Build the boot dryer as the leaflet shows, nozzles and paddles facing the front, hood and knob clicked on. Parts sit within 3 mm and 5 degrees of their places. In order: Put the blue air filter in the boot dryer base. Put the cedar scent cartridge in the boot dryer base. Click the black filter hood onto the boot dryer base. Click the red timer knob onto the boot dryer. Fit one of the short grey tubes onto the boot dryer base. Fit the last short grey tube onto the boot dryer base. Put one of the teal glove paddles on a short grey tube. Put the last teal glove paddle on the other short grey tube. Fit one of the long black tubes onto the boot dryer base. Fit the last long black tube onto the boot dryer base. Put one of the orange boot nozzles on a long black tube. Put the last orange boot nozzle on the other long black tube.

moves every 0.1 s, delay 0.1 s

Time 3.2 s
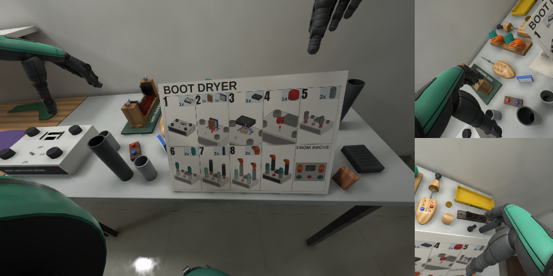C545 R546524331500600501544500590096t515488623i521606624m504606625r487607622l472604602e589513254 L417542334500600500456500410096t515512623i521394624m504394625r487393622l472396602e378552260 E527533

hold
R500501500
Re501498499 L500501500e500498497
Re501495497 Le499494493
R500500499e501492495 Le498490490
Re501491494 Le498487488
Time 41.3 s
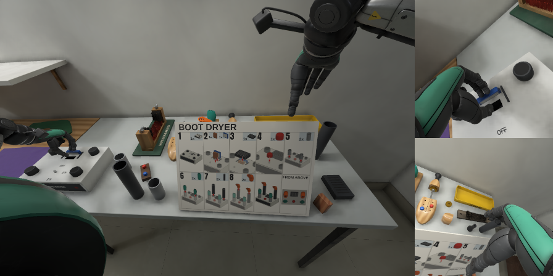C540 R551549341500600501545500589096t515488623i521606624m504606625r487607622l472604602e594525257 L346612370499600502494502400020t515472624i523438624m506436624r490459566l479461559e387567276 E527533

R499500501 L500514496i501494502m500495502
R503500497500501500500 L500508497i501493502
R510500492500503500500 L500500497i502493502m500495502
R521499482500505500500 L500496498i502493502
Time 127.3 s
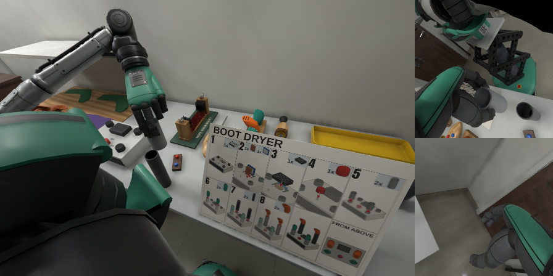C543 R638575223500600500599500516069t515505624i523588626m506588625r490540566l479539560e590534136 L455561332501600500461500592036t515480624i524429626m505430625r490458556l478458551e393535298 E546538

L457515526500484501500e492474477
L457521526501484501500e495473481
L457522526501484501500e498482488
L456521526501484500500
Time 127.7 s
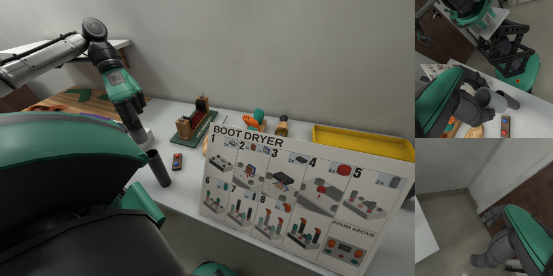C543 R638575223500600500599500516069t515505624i523588626m506588625r490540566l479539560e590534136 L437567342500600500441500581036t515480624i524429626m505430625r490458556l478458551e391526290 E546538

L456522526500484500500
L457522526501484500500
L457522526501484501500
L457522526501484501500
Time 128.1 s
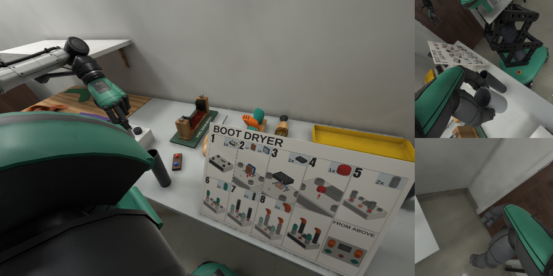C543 R637574223500600500599500516069t515505624i523588626m506588625r490540566l479539560e590534136 L419576353501600500424501565036t515480624i524429626m505430625r490458556l478458551e392526291 E546538

L458523525500484501500
L461524524500485501500
L467524521501488500500
L478520514501492500500
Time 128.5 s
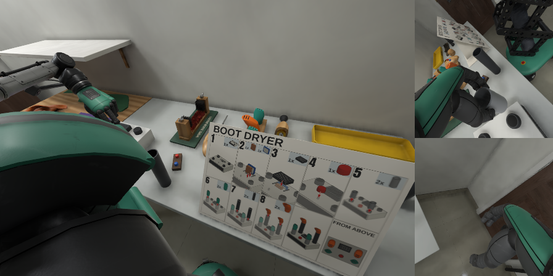C543 R637574223500600500599500516069t515505624i523588626m506588625r490540566l479539560e590534136 L402585363500600500412500547036t515480624i524429626m505430625r490458556l478458551e394529298 E546538

L488515508500495501500
L496508503
hold
hold
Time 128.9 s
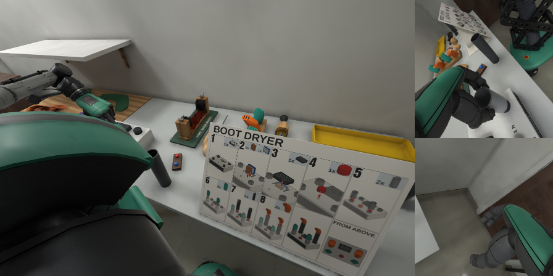C543 R637574223500600500599500516069t515505624i523588626m506588625r490540566l479539560e590534136 L397590366500600500409500541036t515480624i524429626m505430625r490458556l478458551e395530301 E546538

hold
L501502500
L501504500
L502506500
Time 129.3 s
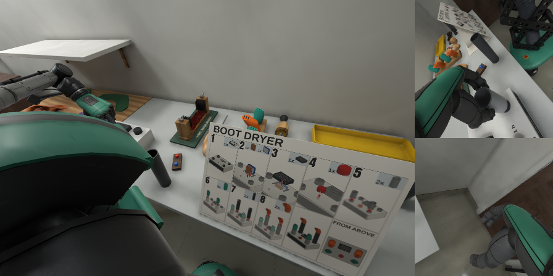C543 R637574223500600500599500516069t515505624i523588626m506588625r490540566l479539560e590534136 L398591366500600500409500541036t515480624i524429626m505430625r490458556l478458551e395530301 E546538

L502506501t501468490m501515495r499499500
L501507501
L500509500
L500512499
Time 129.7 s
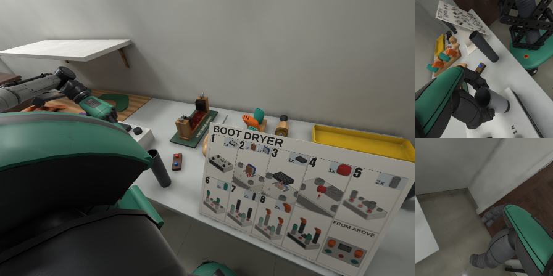C543 R637574223500600500599500516069t515505624i523588626m506588625r490540566l479539560e590534136 L398594366500600500409500541036t514480624i524429626m507429626r490457556l478458551e396531301 E546538

L500514500
L500513500
L500510500
L500505500
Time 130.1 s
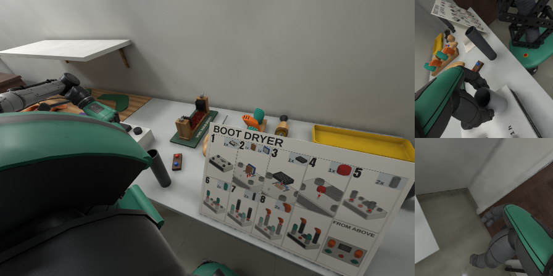C543 R637574223500600500599500516069t515505624i523588626m506588625r490540566l479539560e590534136 L398599366500600500409500541036t513480624i524429626m507429626r490457556l478458551e396532302 E546538

Lt504468490m499516494
hold
hold
L500500500t502483497i499509498m499508498
Lt499500500i500500501m500500501
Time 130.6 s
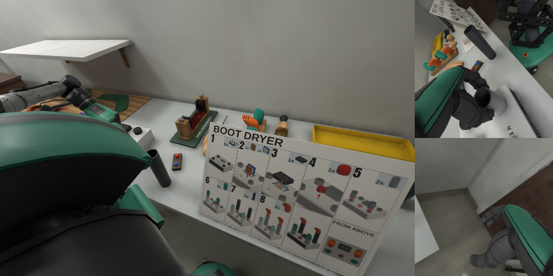C543 R637575223500600500599500516069t515505624i523588626m506588625r490540566l479539560e590534136 L398600366500600500409500541036t513481624i524429626m507429626r490457556l478458551e396532302 E546538

Lt500501500i500499500m500499500
L499500500t500501500i500498500m501498500
Lt500501499i500498499m500498499
L500499500t500502500i500497500m500497500
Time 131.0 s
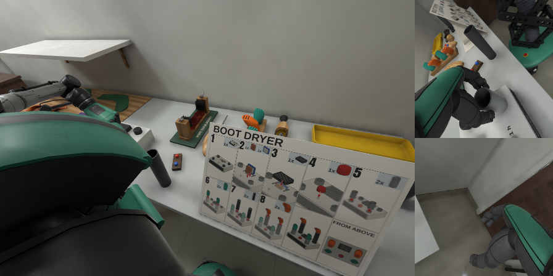C543 R637574223500600500599500516069t515505624i523588626m506588625r490540566l479539560e590534136 L398600366500600500409500541041t513483624i524427626m507427626r490457556l478458551e396532302 E546538

L500493500t501507500i500492500m500492500r500501502l500501503
L500483500t501505500i500492500m500492500r500502506
L501469500t502503500m499494499r500501505l501502506
L506459500500499500500t501494500i500505499m499505499r500501508l501502507
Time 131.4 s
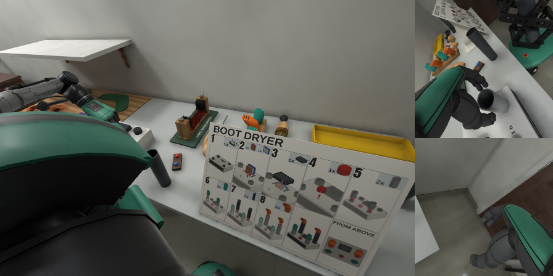C543 R637574223500600500599500516069t515505624i523588626m506588625r490540566l479539560e590534136 L398593366500600500409500541055t514489624i524419626m507419626r490459561l478460554e395531301 E546538

L522461501500495500500t501493500i500505500m499506500
L539471502500490500500i500505500m500505500
L552483503500486500500t500495500i500504500m500504500
L556493503499485500500i499502500m500502500
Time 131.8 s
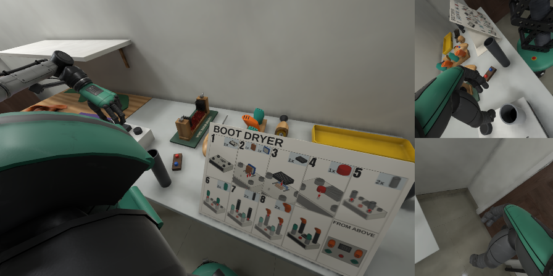C543 R637574223500600500599500516069t515505624i523588626m506588625r490540566l479539560e590534136 L412581367499600500405499530041t515482624i524425626m506425625r490459566l479461560e393528296 E546538

L558499504500485499500t501487498i499507499m500507498r500500498l500499498
L558503504500485499500t500499500i500501500m500501500r500501500l500499500
L558504504500485499500
L558504503500485499500m500497501r500500501l500500501
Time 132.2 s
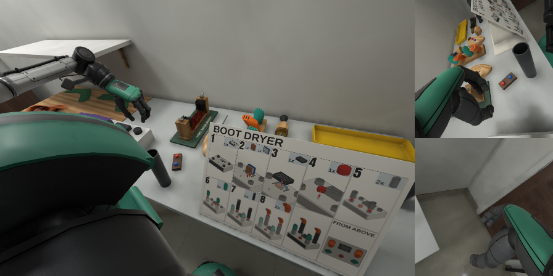C543 R637574223500600500599500516069t515505624i523588626m506588625r490540566l479539560e590534136 L435581368499600499400499509033t515477624i524428625m506429625r490460566l478460559e392527294 E546538

L558504503501484499500
L558505504501484499500
L558505504501485499500
L558505504500485499500
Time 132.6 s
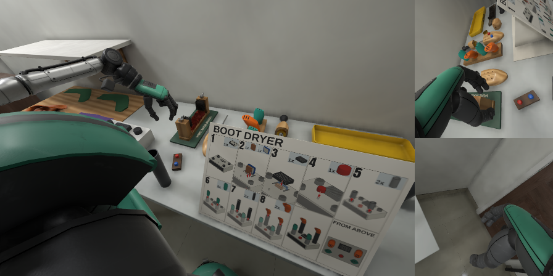C543 R637574223500600500599500516069t515505624i523588626m506588625r490540566l479539560e590534136 L459583369499600500401499488037t515479624i524427625m506427625r490460566l478461560e394526297 E546538

L558504504500485499500
L559504504501485500500
L559504504501485500500
L558505504501485499500
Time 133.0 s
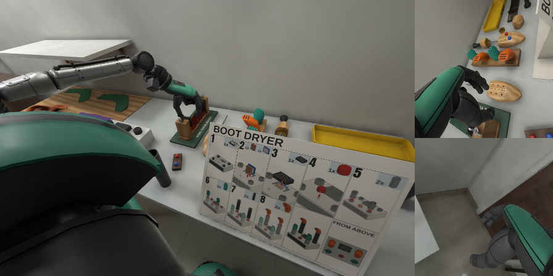C543 R637574223500600500599500516069t515505624i523588626m506588625r490540566l479539560e590534136 L483584371499600499406499467037t515479624i524427625m506427625r490460566l478461560e400526307 E546538

L558505504501485499500
L559505504501485499500
L559505504501484500500
L558506504501484500500
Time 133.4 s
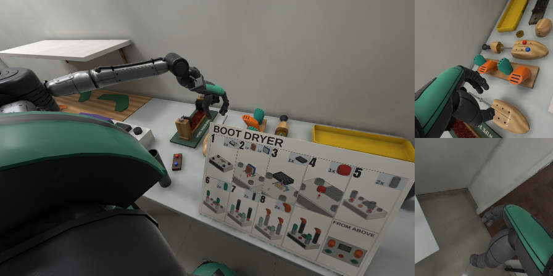C543 R637574223500600500599500516069t515505624i523588626m506588625r490540566l479539560e590534136 L507586372499600499415499448037t515479624i524427625m506427625r490460566l478461560e411533321 E546538

L558508504501485500500
L556511504501485500500e546526528
L552518503501486500500e546522523
L544523503501489500500
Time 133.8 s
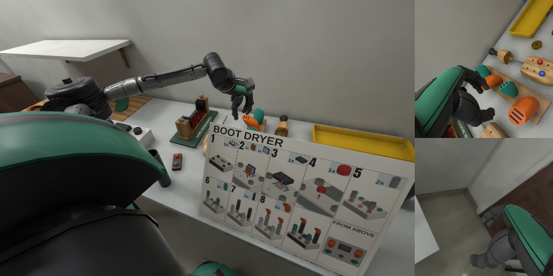C543 R637575223500600500599500516069t515505624i523588626m506588625r490540566l479539560e590534136 L529591373500600500428499431037t515479624i524427625m506427625r490460566l478461560e429544332 E546538

L528524502501493500500
L513519501
L503511500
hold
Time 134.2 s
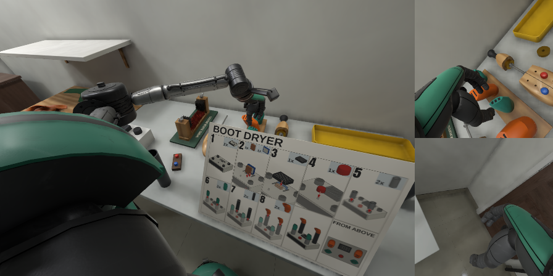C543 R637574223500600500599500516069t515505624i523588626m506588625r490540566l479539560e590534136 L537598373500600500432500426037t515479624i524427625m506427625r490460566l478461560e437548335 E546538

hold
hold
L501506500
L502513500500501500500t500496500i500503500m500503500
L502523500t500494500i500505500m500505500
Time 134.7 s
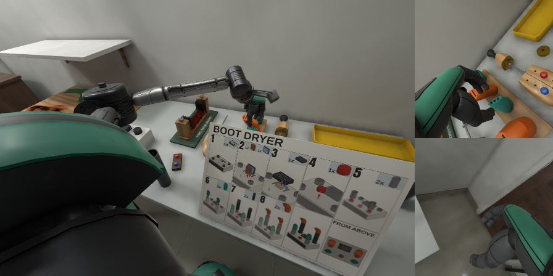C543 R637574223500600500599500516069t515505624i523588626m506588625r490540566l479539560e590534136 L537600374500600500432500427037t515479624i524427625m506427625r490460566l478461560e437549335 E546538

L501528500500501500500i500505500m500505500
L501526500t500495500i500505500m500505500
L501517500t500496500i500505500m500505500
L500508500t500496500i500505500m500505500
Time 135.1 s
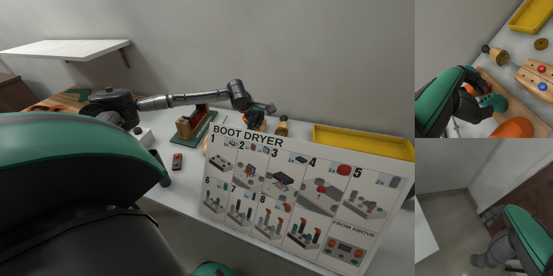C543 R637574223500600500599500516069t515505624i523588626m506588625r490540566l479539560e590534136 L538610373500600500431500428024t515473624i524434625m506433625r490460566l478461560e438552334 E546538

L499502500t500496500i500505500m500505500
Lt500496500i500505500m500505500
Lt500499500i500501500m500501500
Lt501490497i499505498m500504498r500500498l501500499
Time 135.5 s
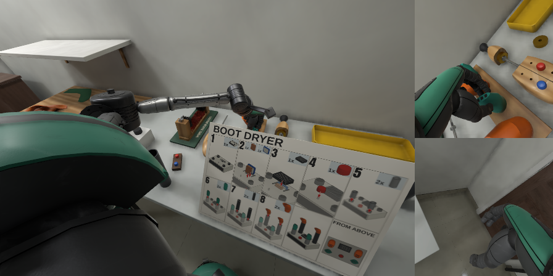C543 R637574223500600500599500516069t515505624i523588626m506588625r490540566l479539560e590534136 L538611374500600500431500427017t515471625i524438626m506438626r490460566l478461560e438552334 E546538

Lt502480493i498509497m500508496r500500497l501500497
Lt503474490i498512495m499511494
L500500500t502476491r500500497l501500497
L500499500t502476491i498513496m499513495r500500497l501500498
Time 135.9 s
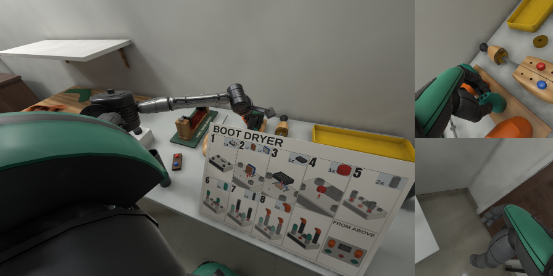C543 R637574223500600500599500516069t515505624i523588626m506588625r490540566l479539560e590534136 L538611374500600500431500427014t515468624i524439625m506438625r490460563l479460557e438552334 E546538

L500493500i498513496m500512495l500500498
L500483500r500500497l500500498
L500468500
L499455500t503475490r500499497l500499498
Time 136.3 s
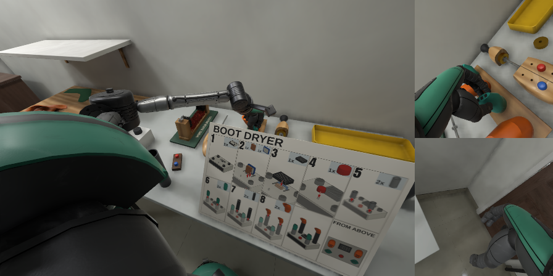C543 R637574223500600500599500516069t515505624i523588626m506588625r490540566l479539560e590534136 L537607374500600500431500427014t515468624i524439625m507438625r490460560l479460554e438550334 E546538

L494447499
L487445499499499500500
L478447498r500499498l500499498
L470451498500498500500
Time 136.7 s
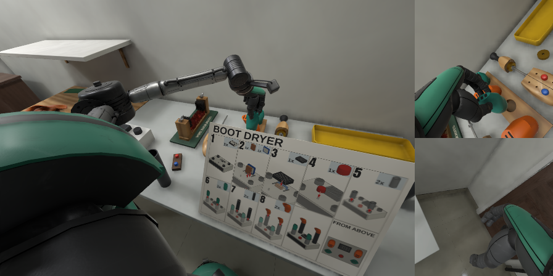C543 R637574223500600500599500516069t515505624i523588626m506588625r490540566l479539560e590534136 L534586373500600500432500427014t515468624i524439625m507438625r490459558l478459553e433544334 E546538

L461459497500497500500
L455465497500497500500r500499499
L449473497499497500500
L446479497499496500500
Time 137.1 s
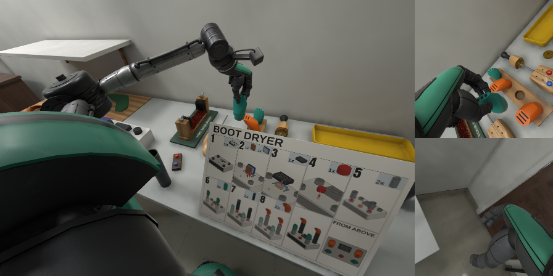C543 R637574223500600500599500516069t515505624i523588626m506588625r490540566l479539560e590534136 L515568372500600500435501424014t515468624i524439625m507438625r490458556l478459551e419536327 E546538

L444485497499496500500
L443489496500496500500e460481460
L442493496500496501500
L442496496499496500500
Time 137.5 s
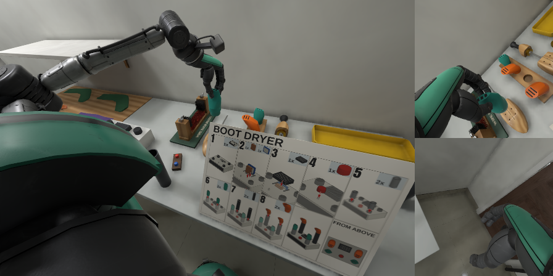C543 R637575223500600500599500516069t515505624i523588626m506588625r490540566l479539560e590534136 L495564371501600501439501421014t515468624i524439625m507438625r490458556l478459551e402528311 E546538

L442499496499496501500
L442500497499496500500
L443502496500496500500
L443504496500496500500
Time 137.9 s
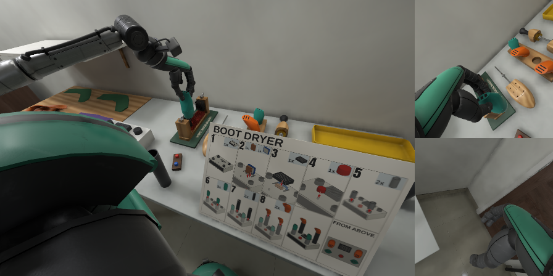C543 R637575223500600500599500516069t515505624i523588626m506588625r490540566l479539560e590534136 L471563370501600500444500417014t515468624i524439626m507438625r490458556l478459551e392523291 E546538

L443505496500496501500
L442504497499496500500e491505463
L442505497499496500500e493508467
L442505496500496500500e495510469
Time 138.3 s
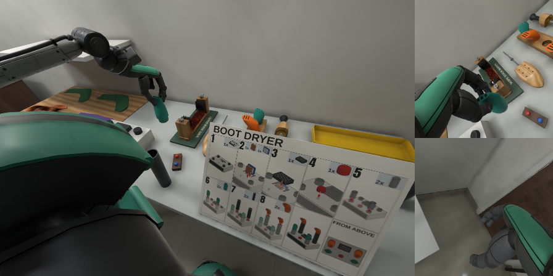C543 R637575223500600500599500516069t515505624i523588626m506588625r490540566l479539560e590534136 L447565368501600500448500414014t515468624i524439626m507438625r490458556l478459551e388525275 E546538

L443505496500496501500
L443506496500496501500
L443506497500496501500
L443507496499496500500
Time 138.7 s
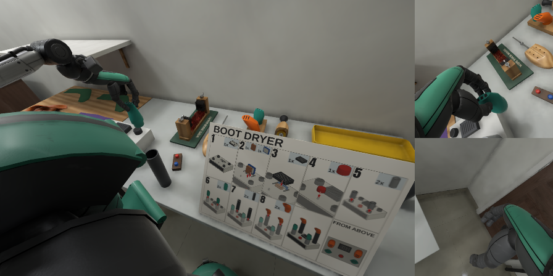C543 R637575223500600500599500516069t515505624i523588626m506588625r490540566l479539560e590534136 L420568367500600500454500411014t515468624i524439626m507438625r490458556l478459551e387528265 E546538

L446508496499496500500
L451508497500497500500
L464508498500498501500
L478508499500498501500
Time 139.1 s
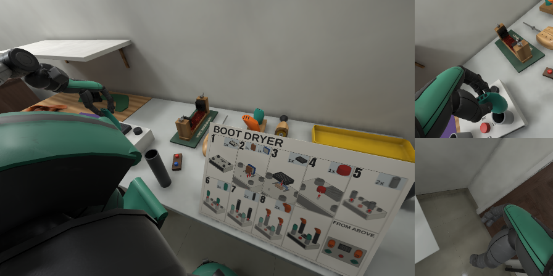C543 R638575223500600500599500516069t515505624i523588626m506588625r490540566l479539560e590534136 L400572366501600500458500409014t515468624i524439626m507438625r490458556l478459551e387532262 E546538

L491504500
hold
hold
hold
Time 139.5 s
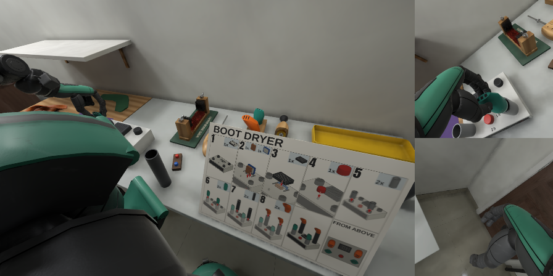C543 R637575223500600500599500516069t515505624i523588626m506588625r490540566l479539560e590534136 L397573366500600500459500409014t515468624i524439626m507438625r490458556l478459551e387532261 E546538

hold
L500501500501500500500
L501502500501499500500
L501503499502499500500
L501503499502499500500
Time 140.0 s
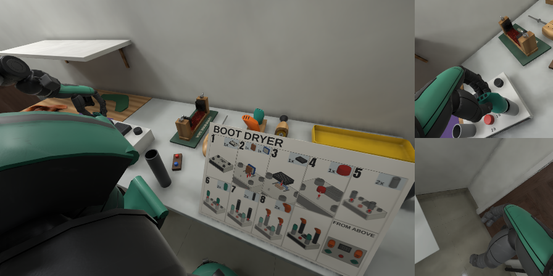C543 R638575223500600500599500516069t515505624i523588626m506588625r490540566l479539560e590534136 L398573366500600501460501408014t515468624i524439626m507438625r490458556l478459551e387532260 E546538

L500505500
L500508500
L500512500
L500513500t504476491i497513495m499513494r499499500
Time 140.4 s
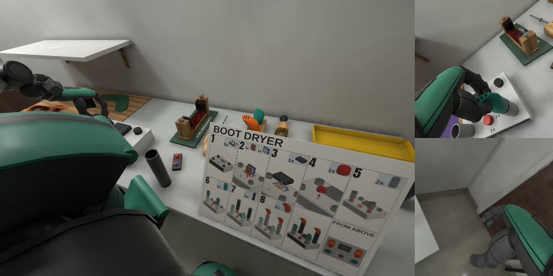C543 R637575223500600500599500516069t515505624i523588626m506588625r490540566l479539560e590534136 L398576366500600502460502408014t515468624i524439626m507438625r490458556l478459551e387534260 E546538

L500511500e500509500
L500509500e500510500
L500505500
hold
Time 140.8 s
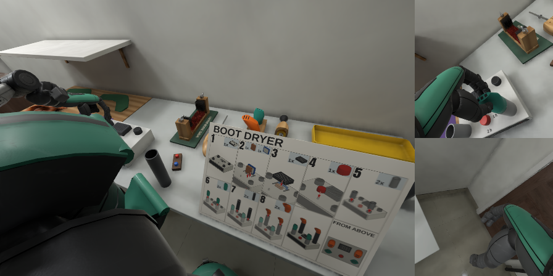C543 R637575223500600500599500516069t515505624i523588626m506588625r490540566l479539560e590534136 L398580366500600503460503408014t516468624i523439625m506439625r490457556l478459551e387537260 E546538

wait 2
L499501500t501487497i499507498m500506498
L499500500t500499500i500501500m500501500
Lt500501500i500499500m500499500
L500499500t500501500i500498500m500498500
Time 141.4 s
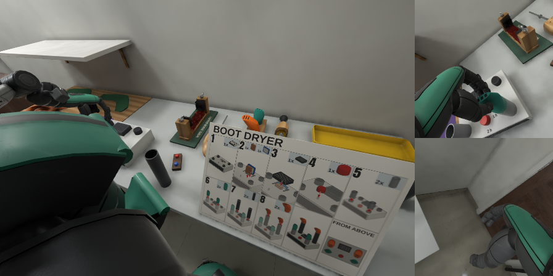C543 R637575223500600500599500516069t515505624i523588626m506588625r490540566l479539560e590534136 L398580366500600503460502408017t516470625i524438626m506438626r490457556l478459551e387536260 E546538

L500493500t500502499i500498499m500498499
L500485500t500502500i500497500m500497500
L502472500t500506500i500494500m500494500r500501502l500500502
L508463501t500503500i500497500m500497500r500502506l500501503
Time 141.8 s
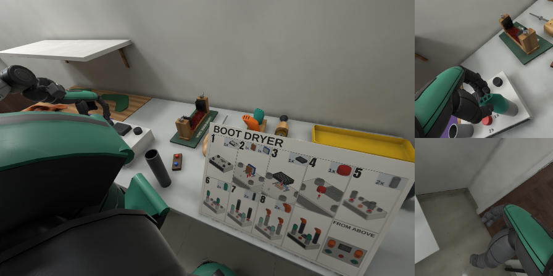C543 R637575223500600500599500516069t515505624i523588626m506588625r490540566l479539560e590534136 L398574366500600503460502408023t516472624i524434626m507434625r490457557l478458551e387535260 E546538

L525469506500501501500t500507500i500493500m500493500r500501505l501503504
L543482512501503502500l501502505
L553495515501504502500r500500502l500500503
L554500515501503502500r500500502l500500503
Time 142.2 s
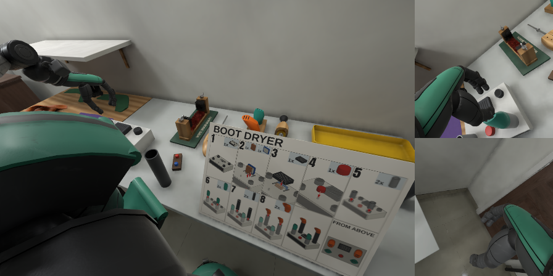C543 R637575223500600500599500516069t515505624i523588626m506588625r490540566l479539560e590534136 L413565370498600503457502410036t516479624i524427626m507427625r490459562l478461557e387529265 E546538

L554504514501503502500r500500502
L554505514502503502500r500500502l501500502
L554506514502503502500t499500500r500500502e504495531
L553507514502503502500l501500501e506497535
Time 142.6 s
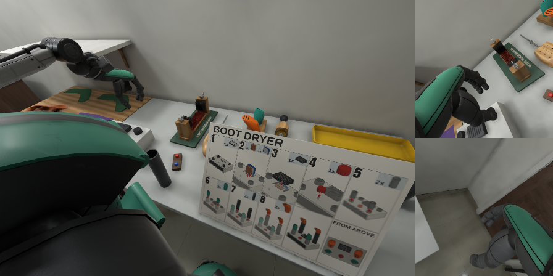C543 R637575223500600500599500516069t515505624i523588626m506588625r490540566l479539560e590534136 L435568376495600505454502411037t515479624i524427626m507427625r490459565l479461559e388525277 E546538

L553508514502504503500r500501501e508498538
L553508514502504503500e511499540
L553509514501503502500r500501501
L553509514501503502500
